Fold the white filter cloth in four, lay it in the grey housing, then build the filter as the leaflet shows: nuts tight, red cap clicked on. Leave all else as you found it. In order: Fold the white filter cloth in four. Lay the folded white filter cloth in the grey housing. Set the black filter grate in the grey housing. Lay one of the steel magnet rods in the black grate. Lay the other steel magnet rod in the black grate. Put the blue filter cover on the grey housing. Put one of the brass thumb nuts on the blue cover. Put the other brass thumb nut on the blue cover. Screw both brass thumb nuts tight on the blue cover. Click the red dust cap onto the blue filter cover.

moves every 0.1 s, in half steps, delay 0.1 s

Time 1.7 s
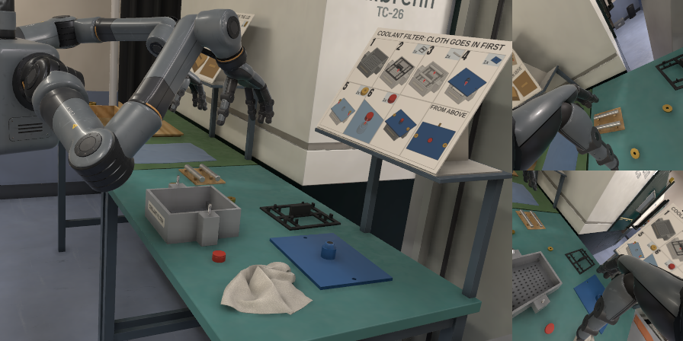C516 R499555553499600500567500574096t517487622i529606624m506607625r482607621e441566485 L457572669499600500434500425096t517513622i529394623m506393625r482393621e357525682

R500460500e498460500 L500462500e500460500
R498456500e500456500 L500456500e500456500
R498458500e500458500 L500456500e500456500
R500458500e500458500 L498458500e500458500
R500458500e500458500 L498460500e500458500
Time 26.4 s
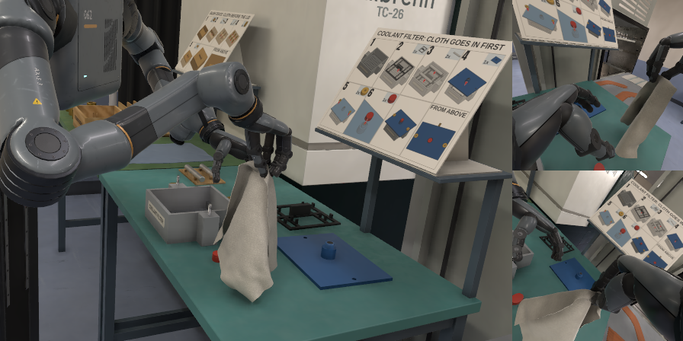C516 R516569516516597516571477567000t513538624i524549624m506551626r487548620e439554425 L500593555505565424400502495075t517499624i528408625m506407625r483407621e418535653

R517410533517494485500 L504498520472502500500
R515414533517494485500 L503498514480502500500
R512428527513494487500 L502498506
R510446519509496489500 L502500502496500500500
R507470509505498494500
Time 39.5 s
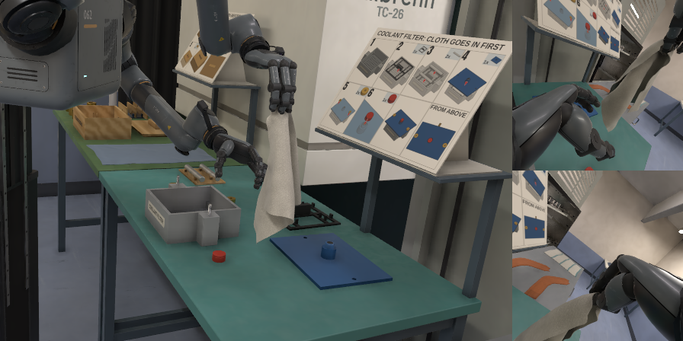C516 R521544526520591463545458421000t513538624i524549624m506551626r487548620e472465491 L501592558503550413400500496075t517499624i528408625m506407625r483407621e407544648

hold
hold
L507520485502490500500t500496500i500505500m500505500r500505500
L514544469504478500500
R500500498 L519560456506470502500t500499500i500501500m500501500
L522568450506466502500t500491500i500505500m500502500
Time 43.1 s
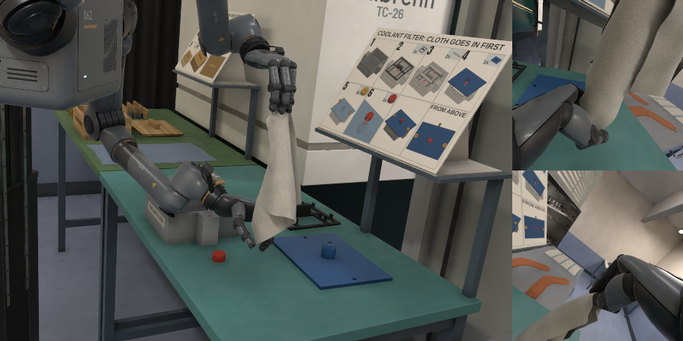C516 R521544526520591463545458421000t513538624i524549624m506551626r487548620e471465491 L516619528538556426411501455018t517473624i525439625m506439625r486438621e409579607

Lt500494500i499506500m500505500r500505500
Lt500494500i499506500m500505500r500505500
Lt500494500i499506500m500505500r500505500
Lt500494500i499506500m500506500r500506500
Lt500494500i499506499m500506500r500506500
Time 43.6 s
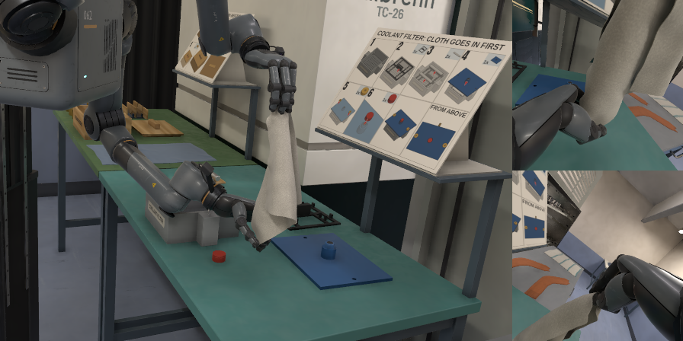C516 R521544526520591463545458421000t513538624i524549624m506551626r487548620e471465491 L516619528538556426411501455002t517465624i524446625m506446625r487445621e409579607

Lt500494500i500506499m500506500r501506500
Lt500492499
Li500503499m500502499
Lt502481494i499510496m500506497
Lt505469487i499517493m500510495
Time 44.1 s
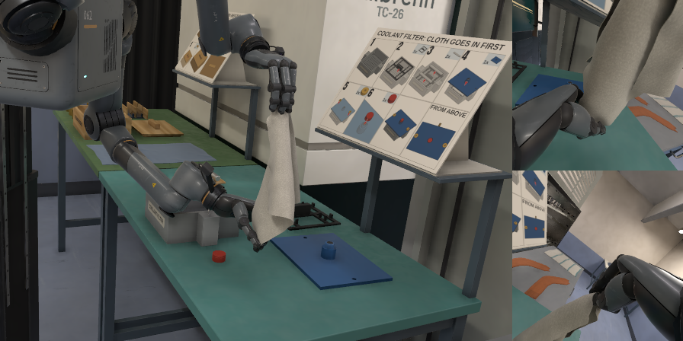C516 R521544526520591463545458421000t513538624i524549624m506551626r487548620e471465491 L516619528538556426411501455000t516462625i524449625m506450626r487452621e409579607

Lt507460480i498523489m500512493
hold
Lt507462480
hold
hold
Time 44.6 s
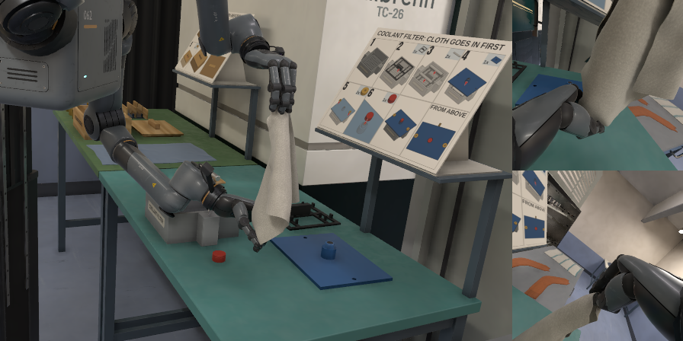C516 R521544526520591463545458421000t513538624i524549624m506551626r487548620e471465490 L516619528538556426411501455000t515460624i524451625m506453624r487452621e409579607

hold
hold
hold
hold
hold
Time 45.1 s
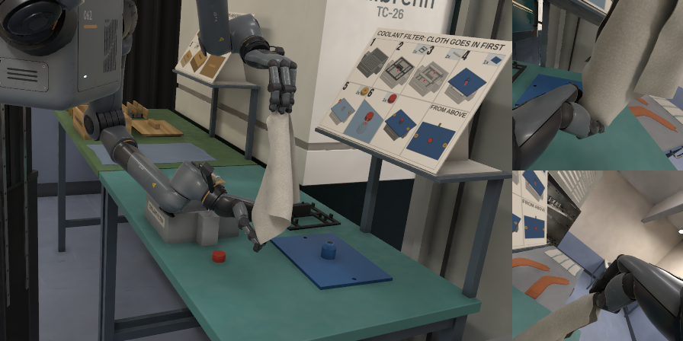C516 R521544526520591463545458421000t513538624i524549624m506551626r487548620e471465491 L516619528538556426411501455000t515460624i524451625m506453624r487452621e409579607

hold
hold
hold
hold
hold
hold
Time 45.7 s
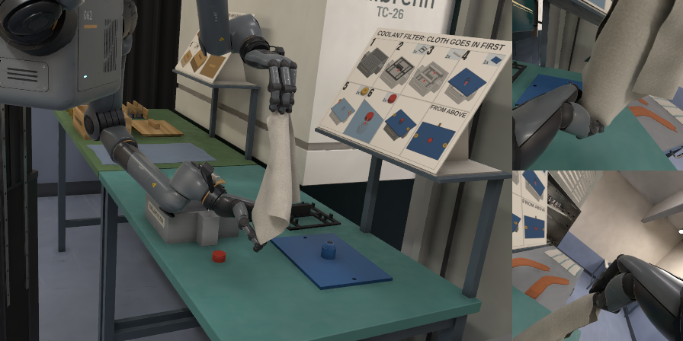C516 R521544526520591463545458421000t513538624i524549624m506551626r487548620e471465491 L516619528538556426411501455000t514459624i524450625m506452625r487452621e409579607

hold
hold
hold
hold
hold
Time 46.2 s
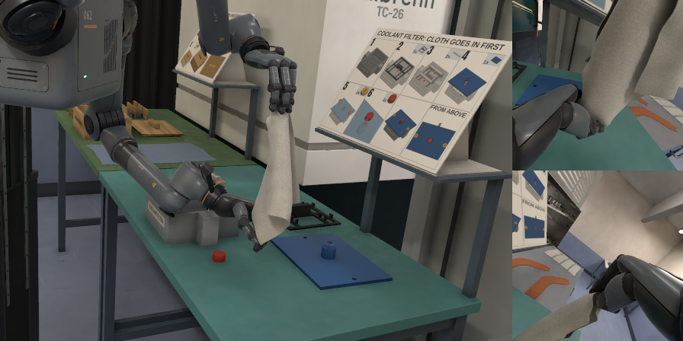C516 R521544526520591463545458421000t513538624i524549624m506551626r487548620e471465490 L516619528538556426411501455000t514459624i524450625m506451625r487452621e409579607

hold
hold
hold
hold
hold
R504504494504492500500e491482493 L498490504502500502500
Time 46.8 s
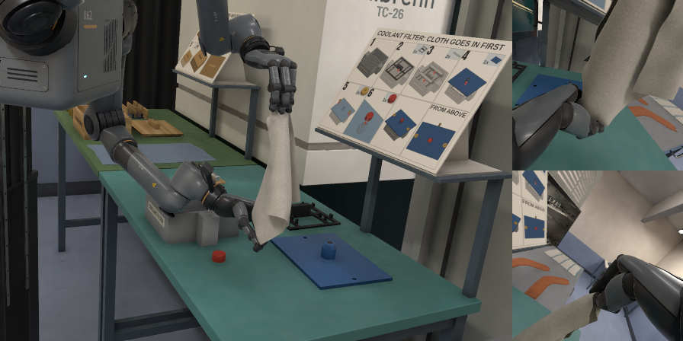C516 R521544526520591463545458421000t513538624i524549624m506551626r487548620e471465491 L516619528538556426411501455000t514459624i524450625m506451625r487452621e409579607

R505510486508480501500 L497480510506500502500
R506514479510472503500 L495472514508502499500
R506516477512466503500 L493470515508504499500
R508516477512464503500 L493468515510504501500
R506518477512466503500e489484439 L493466515510502501500
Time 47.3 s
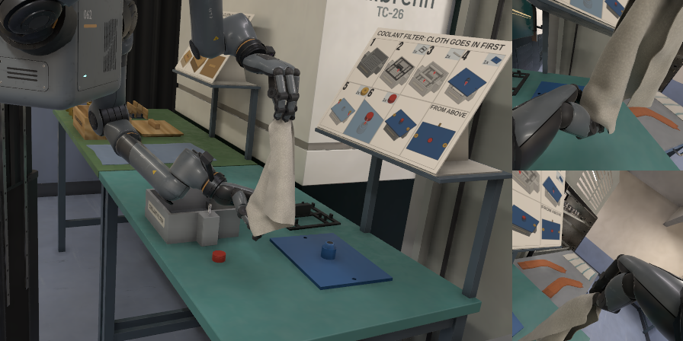C516 R523547522526594476562465430000t513538624i524548624m506551626r487548620e470461482 L515613531536560429410503456000t514459624i524450625m506452625r487452621e410576613

R506520477512466503500e487488437 L493466517508502501500
R508518479512464503500e488494431 L495466518508502499500
R508518477512464503500e488498429 L493466519510502499500
R508518475512466505500 L493468515510502501500
R508518475512466505500e489518417 L493468515510502501500
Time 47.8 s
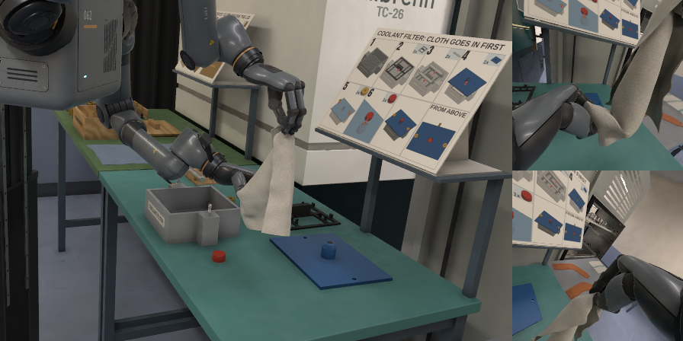C516 R525552517528596495583474451000t513538624i524548624m506551626r487548620e467458464 L513604536535567434409506458000t514459624i524450625m506451625r487452621e413573622

R510518477512464503500e492540402 L495466516510502499500
R510520477512464503500e488550399 L495466516508504499500
R510520477514464503500 L493466515508504501500
R510518475514466503500 L493468515510502501500t507464481e514482527
R510518477512466503500 L493466517510502499500
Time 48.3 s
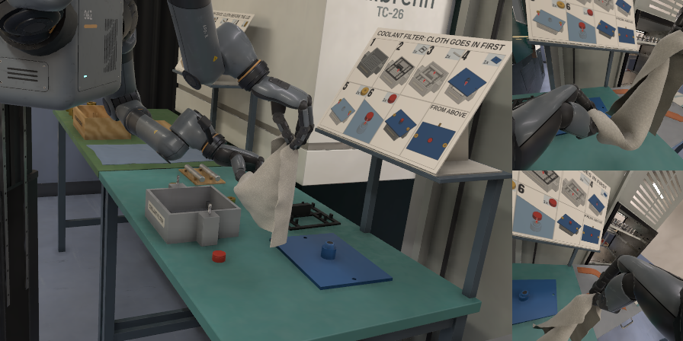C516 R528558511522596517596481481000t513538624i524548624m506551626r487548620e462469437 L511595541533573440408510462000t515458624i524450625m506451625r487452621e416567630

R512518479512464503500 L493468519510502499500
R512520479514464503500e469550434 L493468519510502501500
R514520477514466503500e471552442 L493468517510502501500
R514518475512466503500 L495466514508502501500
R512518477514464503500 L495464514510504499500
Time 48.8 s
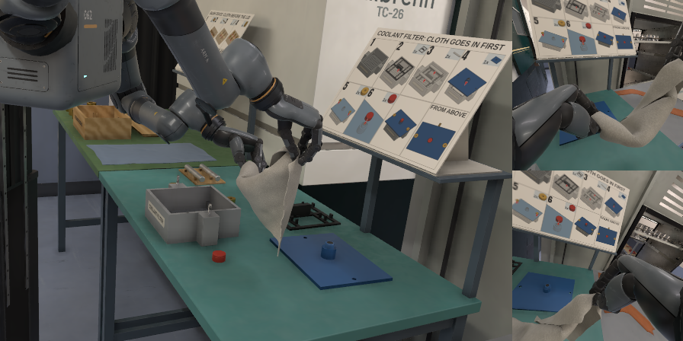C516 R531563506511594533598485512000t512538624i524548624m506551626r487548620e455479422 L510586546531578446407513465000t515458624i524450625m506451625r487452621e418562635

R512520479514464503500 L495464514512504499500
R514524477514466505500 L497462510512504499500e523482516
R514524479516470505500 L499460508512504499500e523488510
R511522483514476505500 L498468502512504499500e494524478
R507518487510484505500 L500476498510504499500e459560439
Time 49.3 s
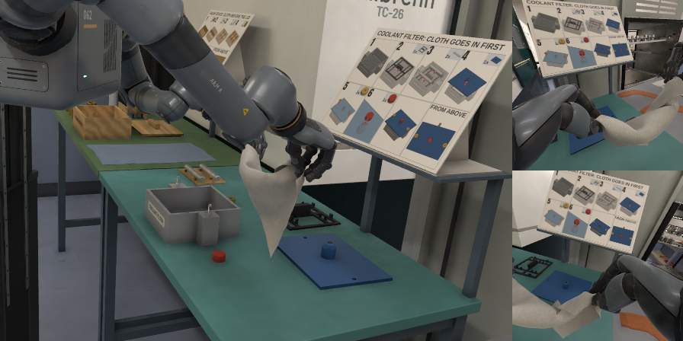C516 R533569501495589546591485538000t512538624i523547624m506551626r487548620e453491417 L509577549530583454406517470000t514458624i524450625m506451625r487452621e421561637

R503514492510488503500 L500474494508506497500e431582393
R501512492510488503500 L498476496508504497500e413588347
R503520492512486505500 L502474498512504497500e421576314
R505536492517484511500 L509460491520508496500e468550324
R504552494521486516500 L516446477525514492500e533528393
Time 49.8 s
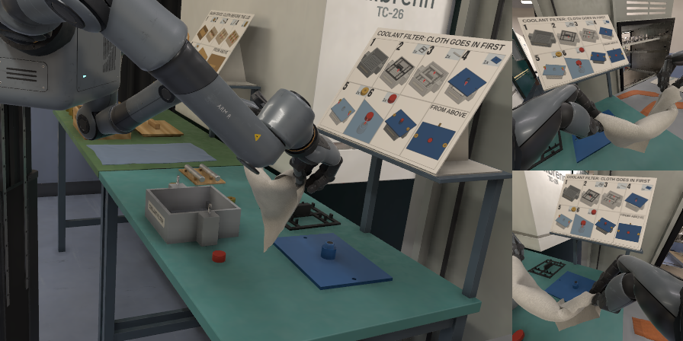C516 R533575499484582554586485548000t512538624i523547624m506552626r487548620e456499417 L509569548530587461405523477000t515458624i524450625m506450625r487452621e405580598

R502554500524492518500 L523440460529518490500e595514480
R497556508524502520500 L526442452529518488500e626504522
R491554513522508522500 L526444448529520488500e625494508
R487554511522512522500e500560506 L524444444529520486500e613488485
R487552509522512522500e501560508 L525444440529520486500
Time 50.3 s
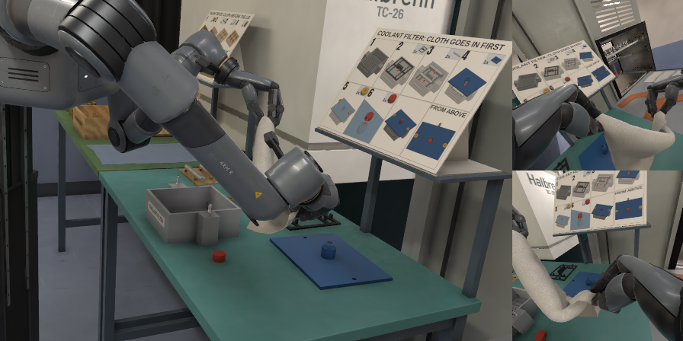C516 R532589502470564571589492544000t512538624i523547624m506552626r487548620e459514420 L516553536535591480407536502000t514457623i524450625m506450625r487452621e434581594

R489552507520512520500e497554508 L523448442527520488500
R493542509515510517500 L520458452521516490500
R493530509509508513500 L514472471513512493500e558478495
R495512506504504506500 L505486490506506496500e533486505
R498502502 L500496500e510494505
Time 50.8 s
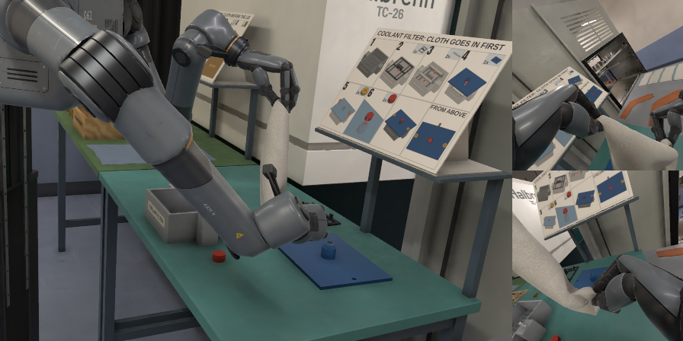C516 R529598504468550581593500537000t512538624i523547624m506552627r487548620e459524422 L521544526541591491411542520000t514457623i524450625m506450625r487452621e452575590

L498498500
hold
hold
hold
hold
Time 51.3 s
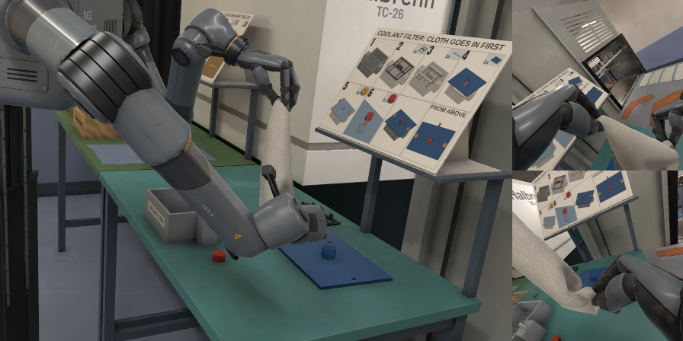C516 R529598504468550581593499537000t512538624i523547624m506552627r487548620e459524422 L521544526541591491412542520000t514457623i524450625m506450625r487452621e452575591

hold
hold
hold
hold
hold
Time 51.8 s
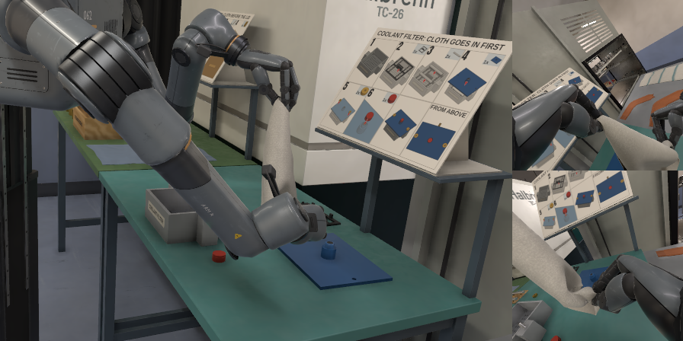C516 R529598504468550581593499537000t512538624i523547624m506552627r487548620e459524422 L521544526541591491412542520000t514457623i524450625m506450625r487452621e452575591

hold
hold
hold
hold
hold
